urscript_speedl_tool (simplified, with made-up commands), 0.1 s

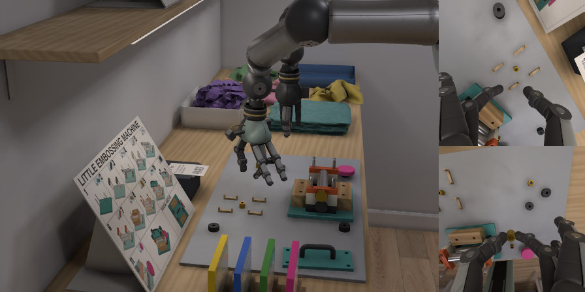R 195 601 1724, 0 100 1, 23 -1 97, 10, tips 0 -16 144, 23 79 144, 0 12 146, -23 78 145. L 80 644 1526, -6 100 0, -61 -4 79, 34, tips 0 29 145, 23 -100 131, 0 -23 147, -23 -102 129. Base. Camera 765, 0 35 94, 100 1 0

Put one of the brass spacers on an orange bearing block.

right: speedl(in_tool([-0.117, -0.140, 0.006, -0.01, 0.07, -0.71]), a=5)
right: rq_move(255)
right: set_thumb([0.000, 0.000, 0.000])
right: set_index([0.000, 0.000, 0.000])
right: set_middle([0.000, 0.000, 0.000])
right: set_ring([0.000, 0.000, 0.000])
left: speedl(in_tool([0.039, 0.036, 0.171, 0.10, -0.11, -0.36]), a=5)
left: rq_move(202)
left: set_thumb([0.000, 0.021, 0.020])
left: set_index([0.000, -0.010, -0.010])
left: set_middle([0.000, -0.106, 0.040])
left: set_ring([0.000, -0.030, -0.020])
set_base([0.000, 0.000, 0.00])
